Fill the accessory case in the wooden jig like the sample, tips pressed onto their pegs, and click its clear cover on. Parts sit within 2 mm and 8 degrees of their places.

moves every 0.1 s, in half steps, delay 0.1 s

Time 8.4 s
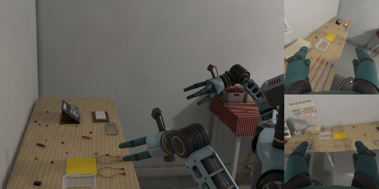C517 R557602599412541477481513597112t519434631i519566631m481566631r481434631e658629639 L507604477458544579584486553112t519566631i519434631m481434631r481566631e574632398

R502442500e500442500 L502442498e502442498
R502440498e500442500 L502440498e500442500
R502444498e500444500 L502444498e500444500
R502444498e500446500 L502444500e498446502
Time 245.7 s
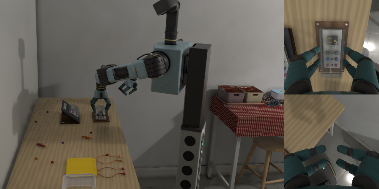C517 R480670817468591528566500575021t519481609i519518609m481518609r481482609e563587823 L445678756498599512599500517053t519535631i519465631m481465631r481535631e462605676

L502512498
L502520498500498500500
L502522498
L502520498
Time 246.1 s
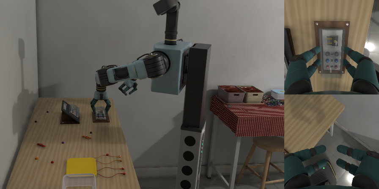C517 R480670817468591528566500575021t519481609i519518609m481518609r481482609e563587823 L445680756498599512598500518053t519535631i519465631m481465631r481535631e462606677

L502518498
L502514498
L503514497
L501512496
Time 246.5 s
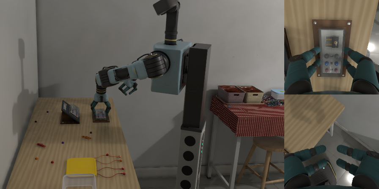C517 R480670817468591528566500575021t519481609i519518609m481518609r481482609e563587823 L445683756498599512598500518053t519535631i519465631m481465631r481535631e464608678

L501512496
L501512496
hold
hold
L501504496t500494500i500510499m500510499r500490499
